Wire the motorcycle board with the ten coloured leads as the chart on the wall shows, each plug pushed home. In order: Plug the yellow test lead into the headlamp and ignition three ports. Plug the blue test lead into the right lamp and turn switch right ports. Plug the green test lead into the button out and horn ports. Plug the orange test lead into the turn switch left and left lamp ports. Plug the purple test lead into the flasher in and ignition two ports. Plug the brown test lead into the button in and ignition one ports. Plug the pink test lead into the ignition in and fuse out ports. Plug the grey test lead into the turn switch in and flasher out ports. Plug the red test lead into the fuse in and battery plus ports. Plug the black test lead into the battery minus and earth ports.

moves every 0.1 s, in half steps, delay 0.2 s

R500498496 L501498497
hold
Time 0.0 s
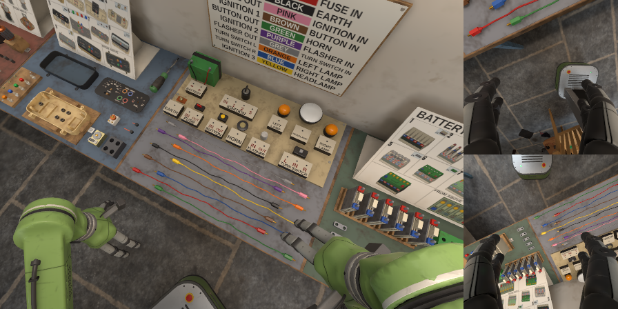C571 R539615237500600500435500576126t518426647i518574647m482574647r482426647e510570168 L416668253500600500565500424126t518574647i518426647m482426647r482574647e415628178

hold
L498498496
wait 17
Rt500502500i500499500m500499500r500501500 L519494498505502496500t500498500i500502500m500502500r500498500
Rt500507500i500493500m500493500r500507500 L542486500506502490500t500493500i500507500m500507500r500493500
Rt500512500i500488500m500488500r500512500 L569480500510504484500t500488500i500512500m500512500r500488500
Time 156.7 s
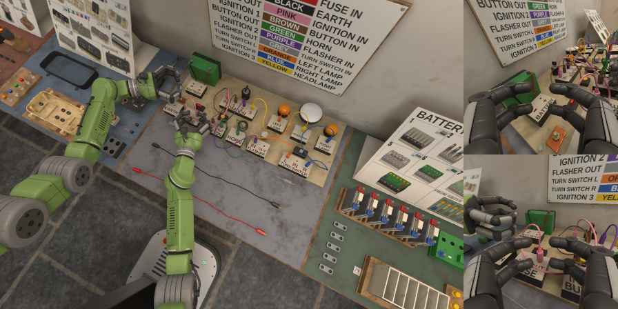C571 R464677348507514599600496493023t519481631i518520630m482520631r482481630e464664208 L450673379595519524518530406023t518519630i518480631m482481630r482519631e382651288

R524480484498486487500 L496500491507512510500
R524480484496486487500 L497502493506510508500
R526478481494480483500 L497500488510514511500
R533474476494474478500 L497498484513520514500
R537472471495470476500 L496498482515522517500
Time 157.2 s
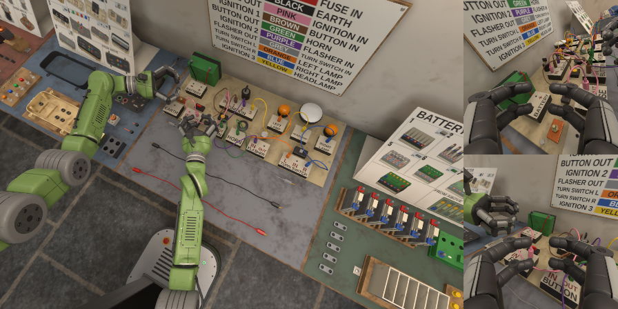C571 R470672343495518598598484507023t519481631i518520630m482519631r482481630e466659204 L449674377595526514504538408023t518519630i518480631m482481630r482519631e382648291

R541474469495470476500 L495500480515522517500
R542476471492470475500 L493500481515524517500
R542478471492468475500 L494500483515524517500
R542478471492468475500 L494498483515522517500
R542480471492470475500 L496500482515522517500
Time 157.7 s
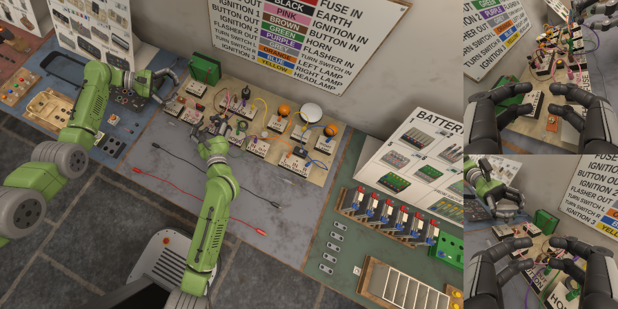C571 R480665335474526593587464534023t519481631i518520630m482519631r482481630e471660204 L447674373592539500479549415023t518519630i518480631m482481630r482519631e382643296

R542482471492470473500 L496498482515524517500
R542488471490470474500 L495498480515524517500
R542494471490470474500 L495500480515524517500
R541498474491470476500 L495500480515522517500
R541502474491470476500 L496500482514522515500
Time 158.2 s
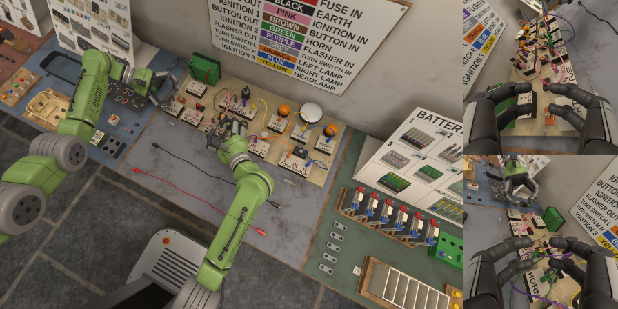C571 R489662328458540582564449557023t519481631i518519630m482519631r482481630e478656211 L445675368584553488455555429023t518519630i518480631m482481630r482519631e384639298

R542502471490472474500 L495502480514522515500
R542502471492472473500 L493500481515524517500
R540502472492470475500 L495502480515524517500
R538504473491470476500 L495502480515524517500
R538506473490470474500 L495502480515522517500
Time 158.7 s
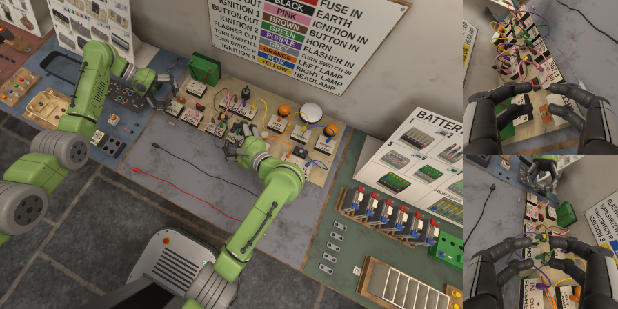C571 R500663321450555566534442574023t519481631i518519630m482519631r482481630e488650219 L444676364572567480434555448023t518519630i518480631m482481630r482519631e387637299

R540512472492470473500 L495502480515522517500
R537518471492470475500 L495504480515522517500
R537522471491472476500 L495502480515524517500
R538522473492472473500 L495504480514524515500
R536524474492472473500 L495506480514522515500
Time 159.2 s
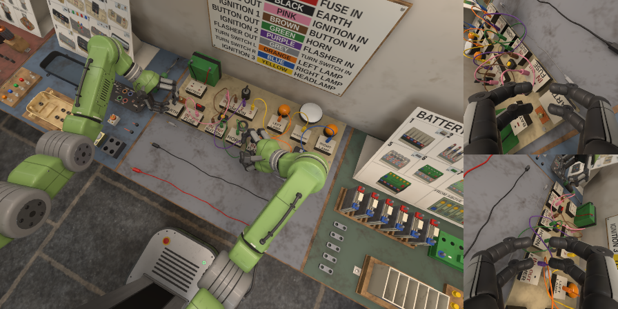C571 R510668313449571548499444583023t519481631i518519630m482519631r482481630e495643225 L442678359556580478418549470023t518519630i518480631m482481630r482519631e391637298

R535526472492470475500 L495506480515522517500
R535524472492470475500 L495506480515522517500
R535526472492472473500 L495504480515522517500
R535526472492472473500 L494506478515522517500
R535524472492472473500 L494506478515524517500
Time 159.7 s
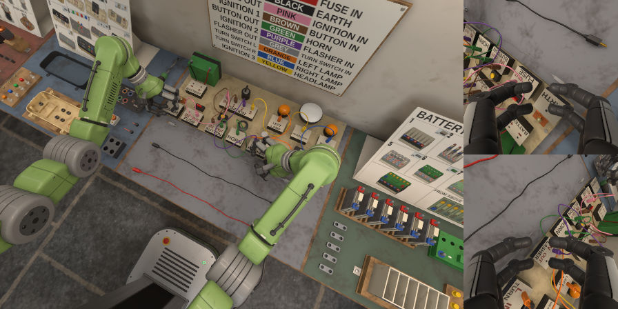C571 R520675306457585530465453581023t519481631i518520630m482519631r482481630e499640229 L440680355539590480408538494023t518519630i518480631m482481630r482519631e395639294

R535524472492472473500 L494510478512524516500
R534526473492470473500 L495510480514522515500
R534526473492470475500 L495514480515522517500
R535526470492470475500 L494518478515522517500
R535524470492472473500 L494520478515522517500
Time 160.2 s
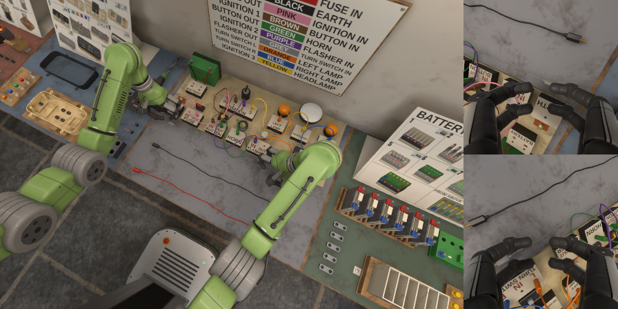C571 R530683299471595514436470571023t519481631i518520630m482519631r482481630e500640231 L439684350521597486404523517023t518519630i518480631m482481630r482519631e398643289

R535524472493472472500 L494522478515522517500
R534526473493472472500 L494522478515524517500
R533526471492472475500 L495522480514522515500
R521516479494480483500 L496514487510514511500
R508506489 L497506493
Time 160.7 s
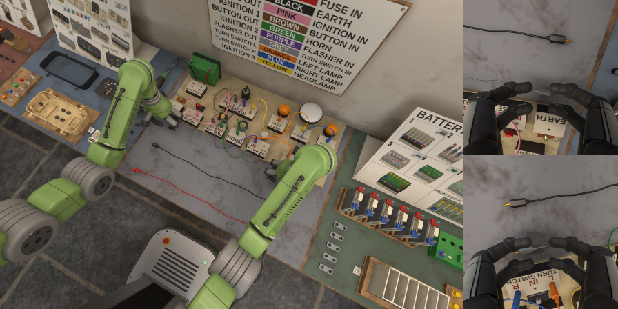C571 R540690292492600503415491552023t519481631i518520630m482519631r482481630e499646230 L437690346505600497408506539023t518519630i518480631m482481630r482519631e401649281

hold
hold
hold
hold
R497498499
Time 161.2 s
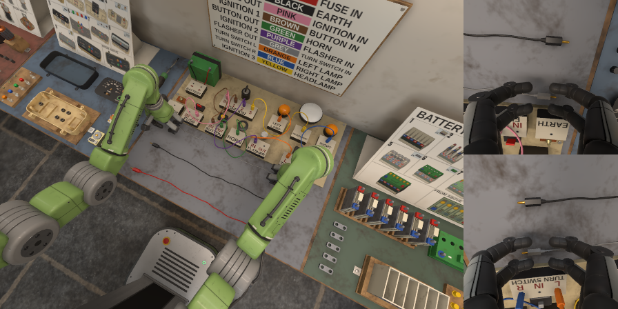C571 R542691290495600502413495549023t519481631i518520630m482519631r482481630e498647230 L437691345502600498409503541023t518519630i518480631m482481630r482519631e401650280

R496498500 L496498497
hold
Re502496504 Le503506505
hold
hold
R505502493499494494500 L498502496502504504500
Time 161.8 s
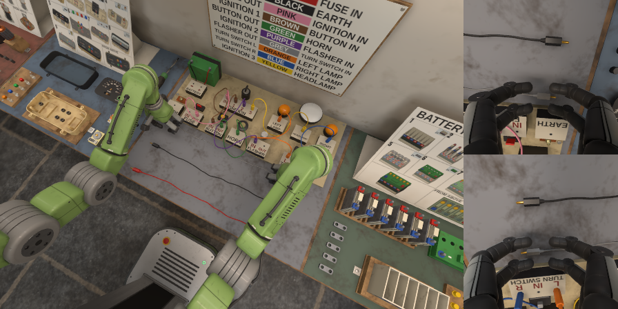C571 R541691291495600502413495549023t519481631i518520630m482519631r482481630e498647230 L436691345502600498409503541023t518519630i518480631m482481630r482519631e401651280

R512508488497488490500 L497506493504508505500
R508508489 L497504493
R502502495498498496500
L499500498501500502500
hold
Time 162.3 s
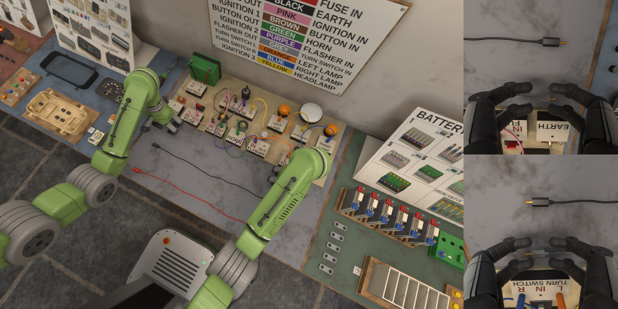C571 R543693289499600500411499545023t519481631i518520630m482519631r482481630e497648230 L436692345500600500410500544023t518519630i518480631m482481630r482519631e401652279

L499498498
R500498500
R503498507 L503498507
R509498518502498499500 L509500518
R511502523 L509506523499502498500
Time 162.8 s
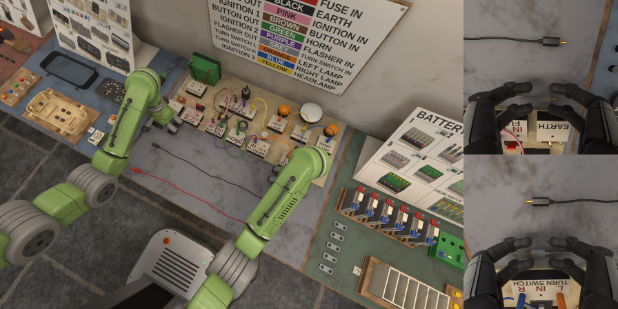C571 R544693290500600500411500545023t519481631i518520630m482519631r482481630e498648230 L436692345499600500410499544023t518519630i518480631m482481630r482519631e402652280

R510510522 L508516521
R506522513 L503526512
R500532500 L500530500
R494526487 L493524486
R487514477 L488512475
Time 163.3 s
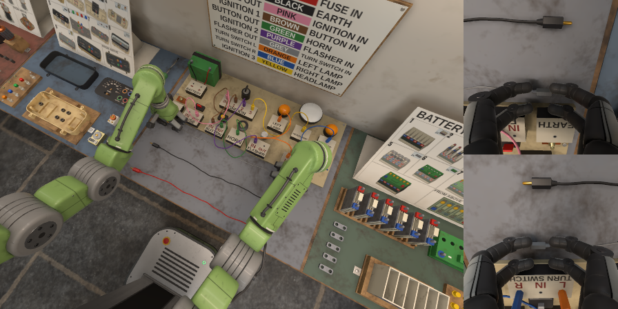C571 R546698294500600500410500544023t519481631i518520630m482519631r482481630e500647233 L438698349500600499411500545023t518519630i518480631m482481630r482519631e403650283

R483504468 L484504466
R481500465 L480500463
R484494468 L480498463
R488486475 L483494468
R495476489 L490482480
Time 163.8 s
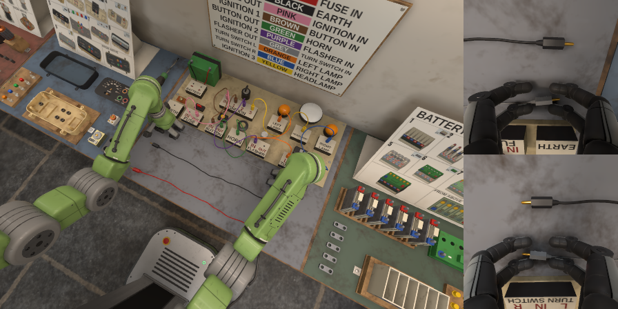C571 R542699287500600501410500544023t519481631i518520630m482519631r482481630e496652227 L434699341500600500411500545023t518519630i518480631m482481630r482519631e399656275

R500468500 L497472495
R502474504498502501500 L501472502
R499486503498506501500 L501478502500498500500
R497496499500516500500 L500488500500490500500
R496496500500526500500 L501494497500480500500
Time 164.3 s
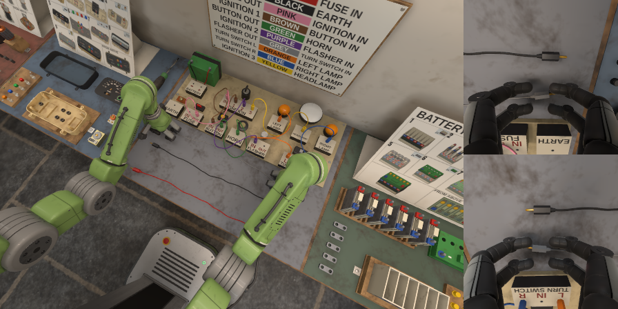C571 R542694287500600500411500546023t519481631i518520630m482519631r482481630e496650227 L434694340500600500410500544023t518519630i518480631m482481630r482519631e399656275

R496498500500534500500 L501498497500470500500
R496498500500536500500 L503498496500464500500
R496500500500538500500 L503500496500462500500
R495498503500538500500 L503500496500462500500
R495498503500538500500 L502498499500462500500
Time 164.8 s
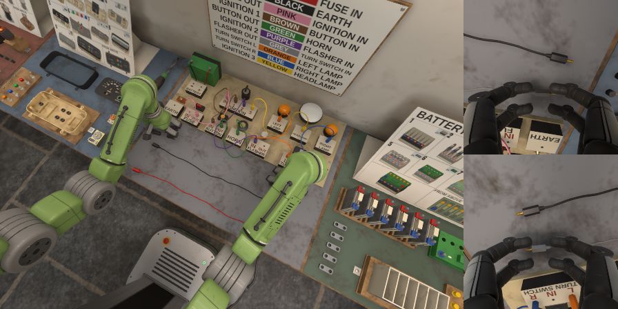C571 R541694287500600500428500569023t519481631i518520630m482519631r482481630e495649227 L435693340500600500402500519023t518519630i518480631m482481630r482519631e400655275

R494498501500538500500 L501498497500462500500
R496498500500538500500 L501498497500462500500
R496498500500538500500 L503498496500462500500
R496498500500538500500 L503498496499462498500
R496500502502538499500 L503498496499462498500
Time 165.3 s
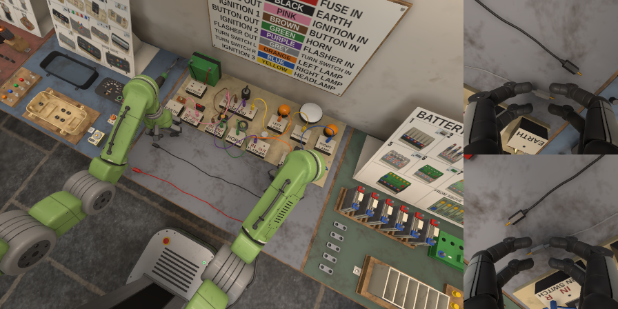C571 R541693288500600500456500590023t519481631i518520630m482519631r482481630e495647227 L435693340500600500401500485023t518519630i518480631m482481630r482519631e400653275

R496498502502536499500 L501498497500462500500
R496498500500536500500 L501498497500462500500
R496498500500538500500 L504498498500462500500
R496500500500538500500 L503500496500462500500
R496498500500538500500 L503498496502462499500
